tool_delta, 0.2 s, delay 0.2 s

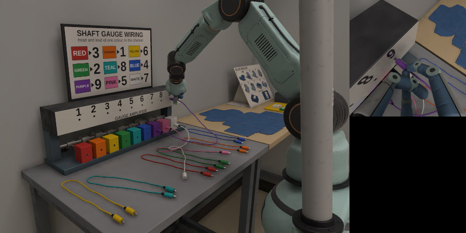R 7 266 1245, 0 72 69, 86 36 -37, 14, tips 0 28 100, 8 0 142, -9 0 142. Base. Camera 1295, 0 27 96, 100 -1 0

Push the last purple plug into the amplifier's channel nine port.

R499495502500500500486t500500500i487498492m513499493 B500500500
